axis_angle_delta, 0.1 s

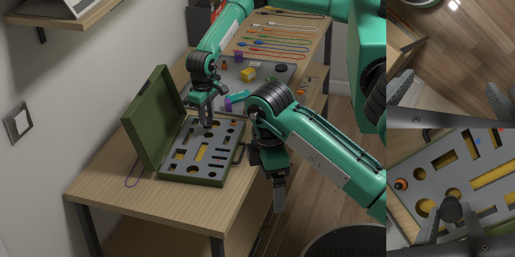R 579 -97 98, -1 -1 -100, 44 90 -1, 35. L 342 491 343, -1 0 -100, -30 95 0, 110. Base. Camera 295 1333 1118, 19 -79 -59, -98 -16 -10

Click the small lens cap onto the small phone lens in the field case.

right position: 0.1 0.5 -0.9; rotation: 0.76 -0.62 0.20 0.2; gripper: 2.5
left position: 0.0 0.0 0.0
